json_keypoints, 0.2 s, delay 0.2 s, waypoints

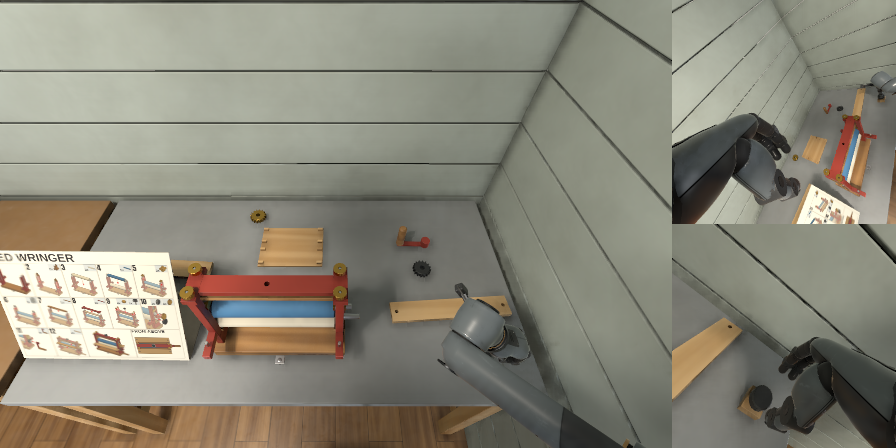R 372 -360 99, -1 0 -100, -1 -100 0, 54, tips 17 11 124, 27 82 125, 6 82 125, -13 40 67. L 374 350 689, 1 0 -100, -82 57 -1, 37, tips 17 -20 124, 26 -74 125, 6 -74 125, -13 -40 67. Base. Head 0 50. Camera 126 0 851, 64 0 -77, 0 -100 0
{"right": {"points": [372.9, -359.8, 219.2, 372.4, -323.3, 99.0, 371.9, -397.2, 99.3], "thumb": [17.1, 11.4, 123.5], "index": [26.7, 81.6, 125.0], "middle": [5.6, 81.9, 124.6], "ring": [-13.1, 40.2, 66.6]}, "left": {"points": [372.6, 350.8, 809.0, 350.6, 366.7, 688.6, 397.5, 333.8, 689.4], "thumb": [16.9, -20.1, 123.9], "index": [26.0, -73.8, 125.1], "middle": [5.6, -73.9, 124.5], "ring": [-13.1, -40.0, 66.7]}, "base": [0.0, 0.0, 0.000], "head": [-0.002, 0.881]}

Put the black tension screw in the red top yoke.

{"right": {"points": [381.5, -358.9, 171.8, 381.0, -322.5, 51.7, 380.5, -396.2, 52.0], "thumb": [17.2, 11.2, 123.5], "index": [26.9, 81.4, 125.0], "middle": [5.6, 82.0, 124.5], "ring": [-13.3, 40.2, 65.7]}, "left": {"points": [373.0, 350.9, 808.8, 350.9, 366.8, 688.5, 398.0, 333.8, 689.2], "thumb": [17.5, -19.8, 123.5], "index": [25.8, -73.8, 125.2], "middle": [5.6, -73.7, 124.5], "ring": [-13.4, -40.8, 65.8]}, "head": [0.002, 0.877]}
